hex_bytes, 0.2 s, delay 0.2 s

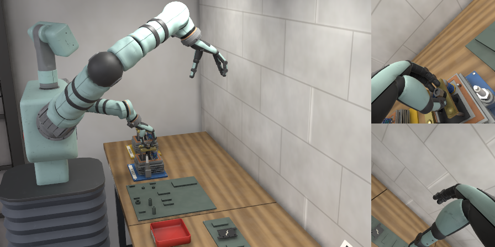R 60 292 1413, 0 100 0, 97 0 24, 81, tips 13 -10 103, 18 89 104, 3 90 105. L -193 733 1996, -1 100 -2, -92 -1 -40, 21, tips 13 -22 104, 20 -57 105, 5 -56 105. Base. Camera 1756, -1 30 95, 100 3 0

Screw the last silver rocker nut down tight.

7F780880580080080000080080080080080080080080080080B8017F380A7FE515BC7800800800800800800800800800800800800
